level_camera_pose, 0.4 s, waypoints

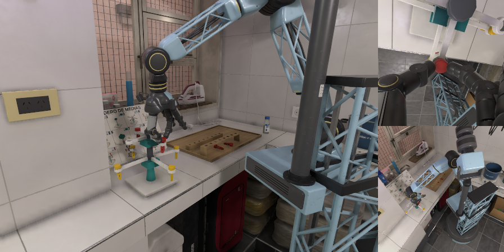R -99 260 786, 4 98 17, 54 -16 82, 17, tips 0 -21 175, 30 107 171, 0 20 178, -30 107 171. Base. Camera 503, 0 27 96, 100 -1 0
R475565447504598517554484582017t500500500i500500500m500500500r500500500 B500500500

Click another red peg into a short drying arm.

R475567447504598517554483582002t500516494m500471486r500501500
